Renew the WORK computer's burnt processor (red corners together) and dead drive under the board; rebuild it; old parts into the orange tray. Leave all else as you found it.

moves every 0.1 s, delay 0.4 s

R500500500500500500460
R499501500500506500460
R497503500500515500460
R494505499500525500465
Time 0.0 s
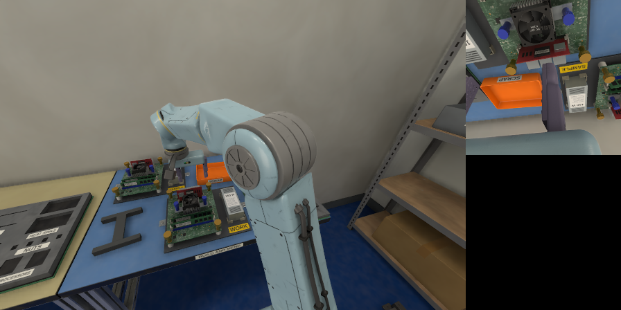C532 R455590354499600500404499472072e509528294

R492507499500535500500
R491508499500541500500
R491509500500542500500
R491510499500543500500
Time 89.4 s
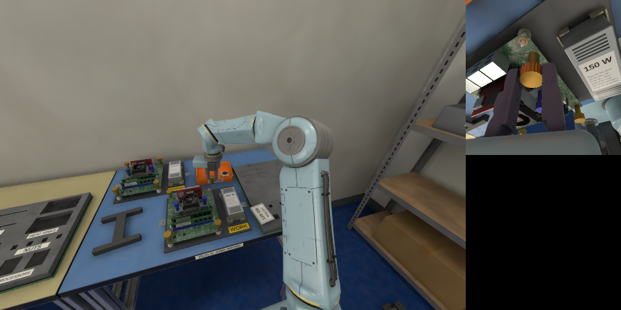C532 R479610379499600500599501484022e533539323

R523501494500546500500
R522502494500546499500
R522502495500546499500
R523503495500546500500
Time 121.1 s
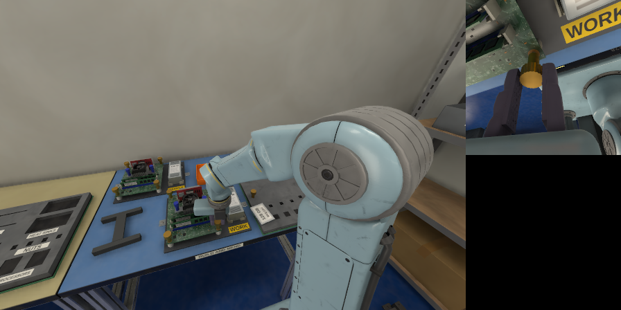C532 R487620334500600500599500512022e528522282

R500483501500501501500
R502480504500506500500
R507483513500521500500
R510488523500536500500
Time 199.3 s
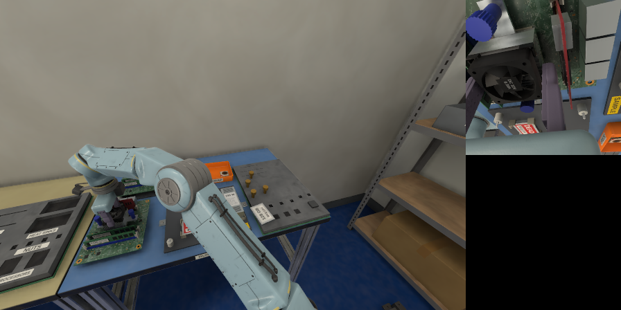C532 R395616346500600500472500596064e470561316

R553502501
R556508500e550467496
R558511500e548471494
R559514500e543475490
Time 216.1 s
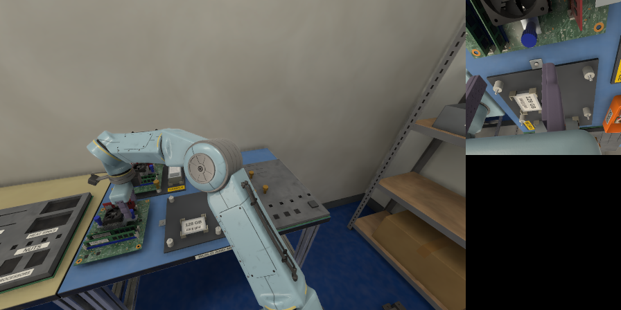C532 R409606346500600499473501596063e485550317

hold
R500500500
hold
hold
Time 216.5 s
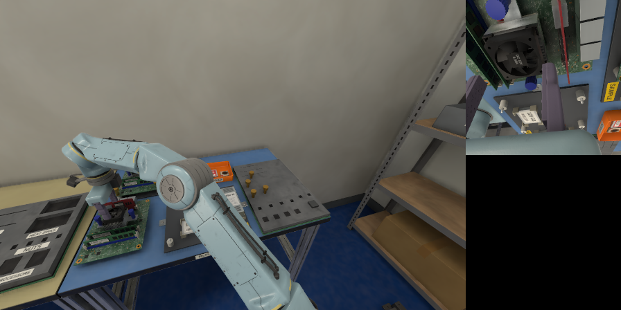C532 R395609346500600499473501596063e471561317

hold
R500507500
R500515500
R500517501
R500515500
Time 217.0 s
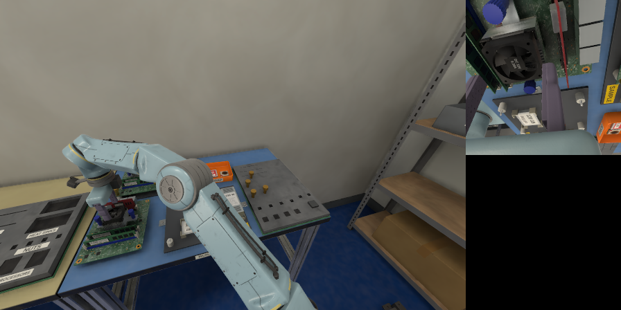C532 R395609346499600499473500596063e471561317

R500514499
R500511498
R501506498
hold
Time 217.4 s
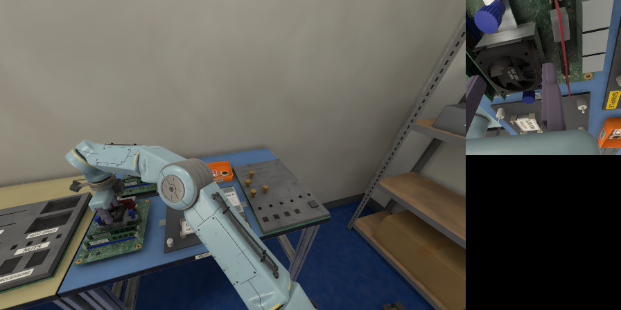C532 R395614346499600500473500596063e471561318

R500500500
R500500500500500500460
R500500500500500500460
R500500500500500500460
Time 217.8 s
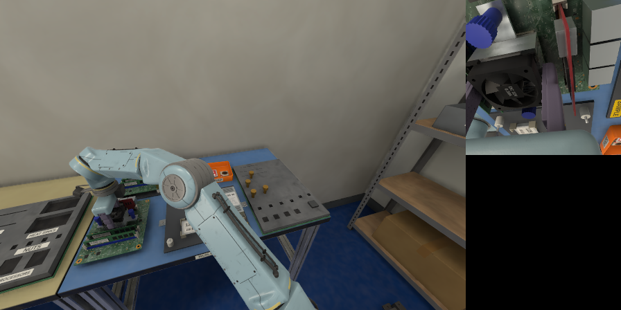C532 R395619346499600500473500596063e472562319

R500500500500500500490
R500500500500500500490
R500500500500500500490
hold
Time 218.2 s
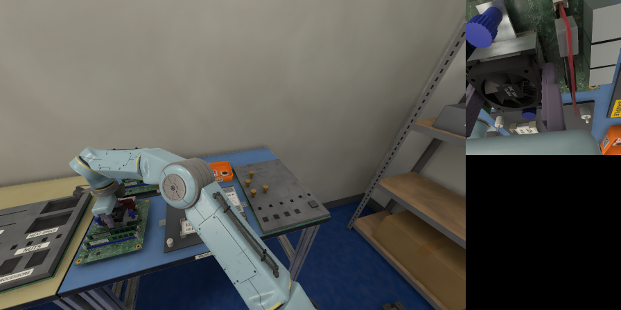C532 R395619345499600499473500596059e472562319

hold
hold
hold
R500493500
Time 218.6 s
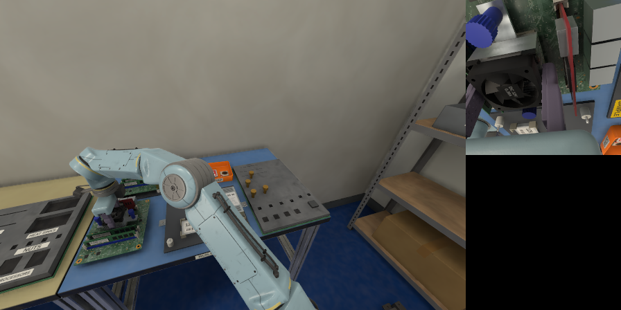C532 R395619345499600499473500596058e472562319

R501485501
R510477502
R521472505
R534476508e531476503
R544483510e540472504
R549488512e542472501
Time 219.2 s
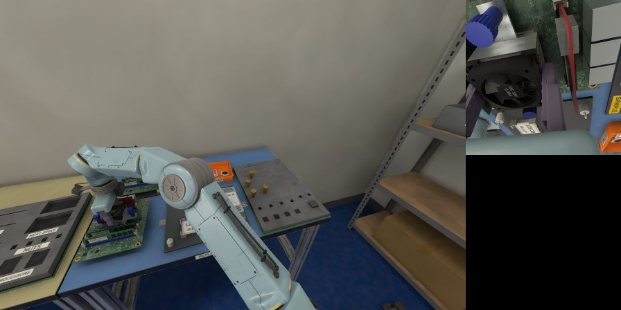C532 R396615346500600500473500596058e472561318

R550490511e541475498
R550492512e540478496
R550494512e537480494
R550496511e535482493
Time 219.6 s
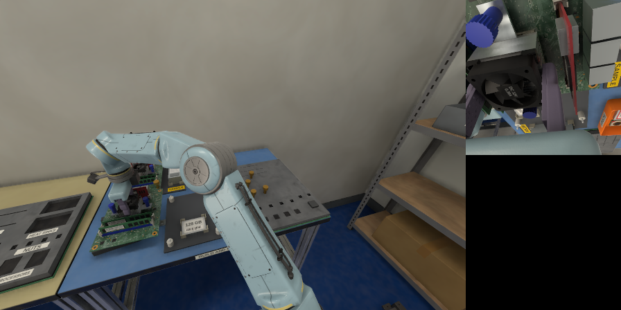C532 R412607350499600500473500596058e484551318

R551498512
R549502512
R544506510
R530510507
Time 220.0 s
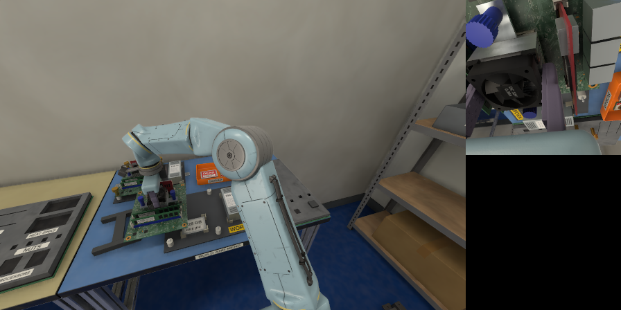C532 R434605355499600500473500596058e502541317

R515512503
R505508501
hold
hold
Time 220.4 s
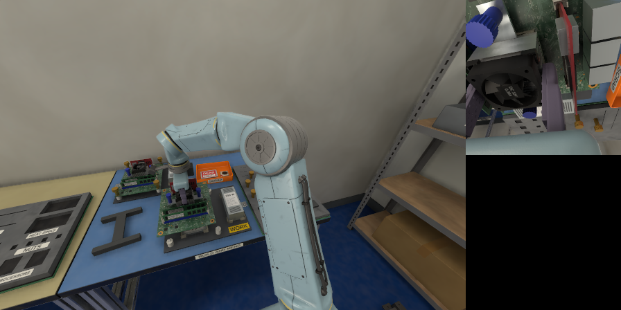C532 R454608360499600500473499596058e515534313

R500498500
R500499500
R500505500
R500510500
R501511499
R501509499
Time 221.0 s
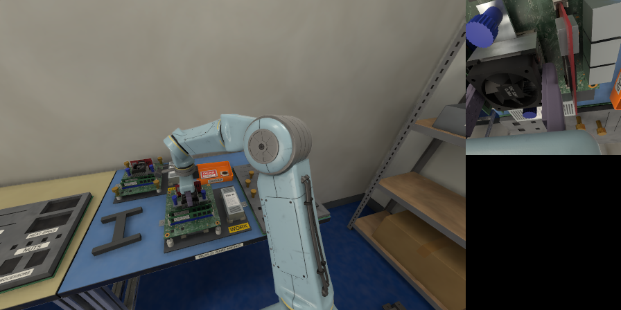C532 R456611360500600500473500596058e517534313

R500508499
R500507500
hold
R500500500
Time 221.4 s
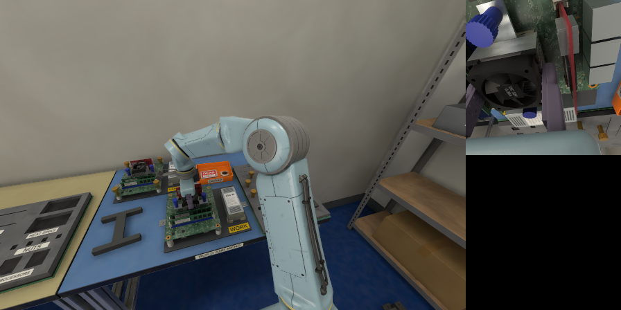C532 R456615360500600500473500596058e517535314

hold
hold
R500498500
hold
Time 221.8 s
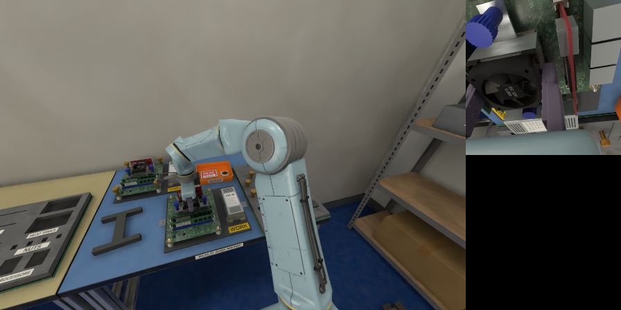C532 R456618361499600500473500596058e516536315

hold
hold
R500498500
hold
hold
hold
R500500500500500500510
R500500500500500500505
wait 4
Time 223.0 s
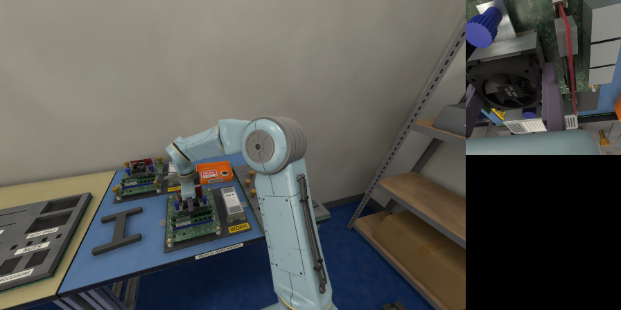C532 R456618361499600500473499596059e516536315

R500500500
R500498501
R500489501
R500480501500499500468
R502473500500497500500
R507471501500492500500
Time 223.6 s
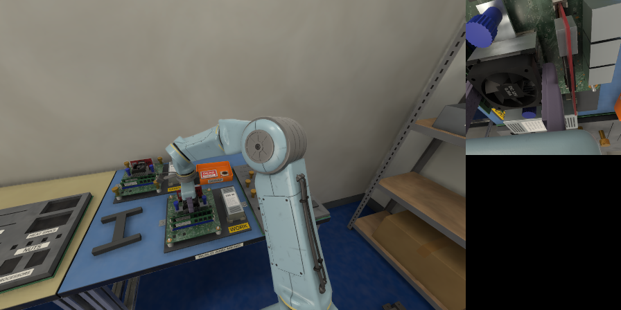C532 R456618361500600500473500596064e516536315

R520479502500478500500
R532489504500465500500
R536496505500459500500
R537499505500457499500e525495495
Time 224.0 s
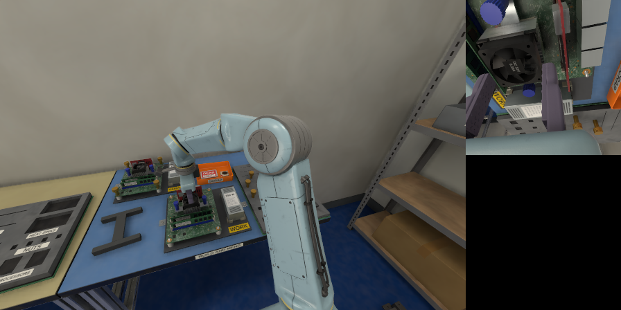C532 R457609361499600500469500595046e517534313

R537502505500458499500e525497496
R537503505500458500500
R536504504500457500500
R537505504500458500500
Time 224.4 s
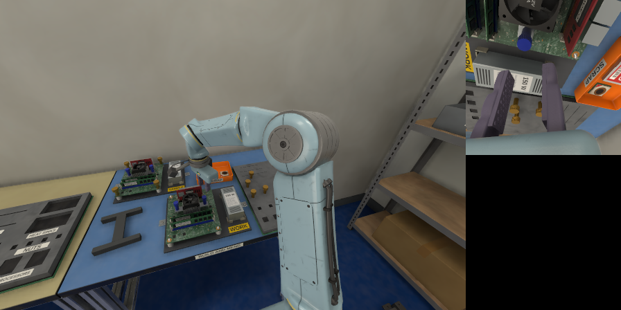C532 R470604363499600500425499567032e525531308

R537506505500458500500
R537507505500457500500e523500497
R537508504500456499500e525502499
R539511504500455499500
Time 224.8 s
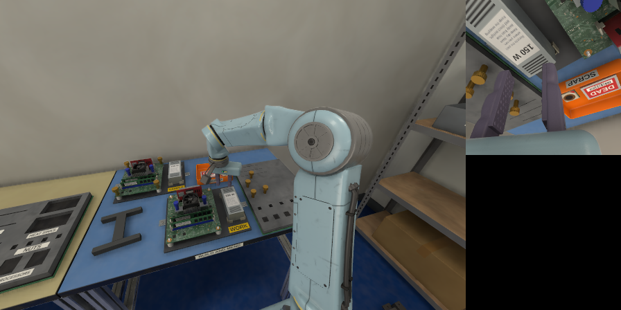C532 R486606365499600500400499508032e535529306

R539514505500455500500
R532515504500463500500
R522515502500475500500
R511511501500486500500
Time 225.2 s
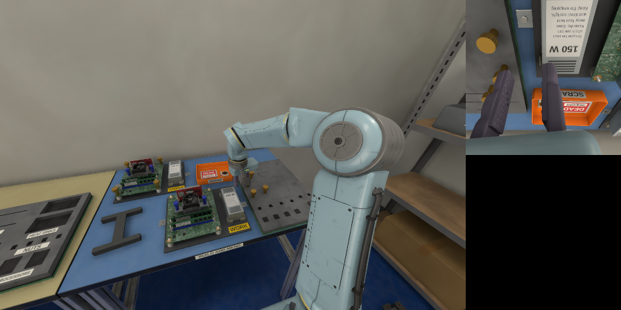C532 R503609367500600500416500445032e545529304

R505505501
R501501500501499500500
R500500500
hold
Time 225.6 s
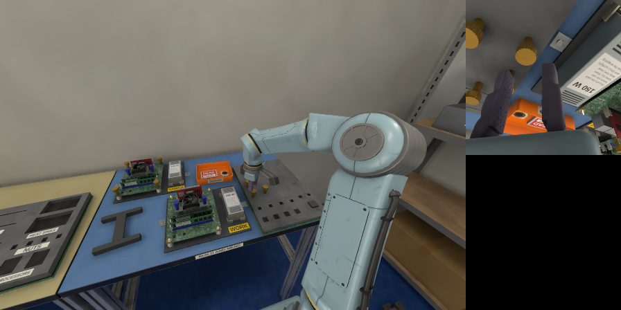C532 R515615368500600500452500413032e555531305

R499503500
R500508500
R501512500
R501514500
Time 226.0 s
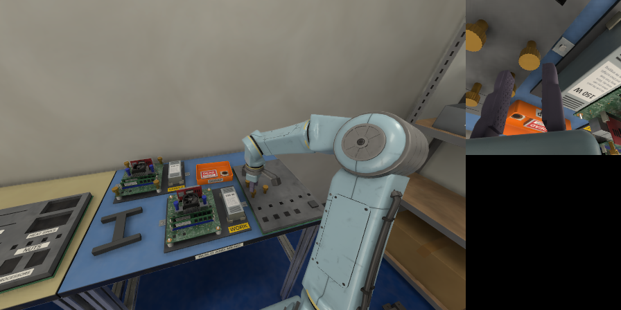C532 R516616369500600501454501411032e556532305

R500511501
R501507503
R502503503
Re504503503
